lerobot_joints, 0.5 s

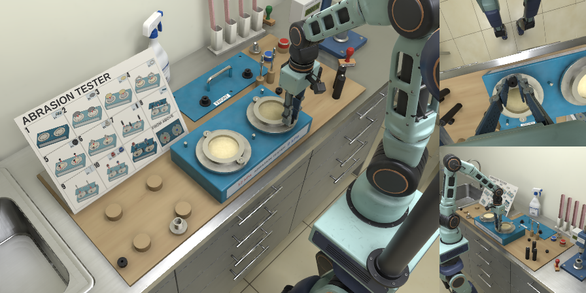R joints -14 8 -29 128 5 46 161, 366 -78 141, -1 0 -100, -2 100 0, 24. Torso joints 426. Base. Camera -91 670 1002, 46 -46 -76, -70 -72 1
{"j1.pos": -14.4, "j2.pos": 7.6, "j3.pos": -29.1, "j4.pos": 128.3, "j5.pos": 5.3, "j6.pos": 45.6, "j7.pos": 160.5, "grip.pos": 17, "t1.pos": 425.5, "forward.pos": 0.0, "left.pos": 0.0, "turn_left.pos": 0.0}

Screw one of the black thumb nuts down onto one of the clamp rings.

{"j1.pos": -15.4, "j2.pos": 7.7, "j3.pos": -30.3, "j4.pos": 128.3, "j5.pos": 5.7, "j6.pos": 45.7, "j7.pos": 170.9, "grip.pos": 13, "t1.pos": 425.5, "forward.pos": 0.0, "left.pos": -0.2, "turn_left.pos": 0.0}
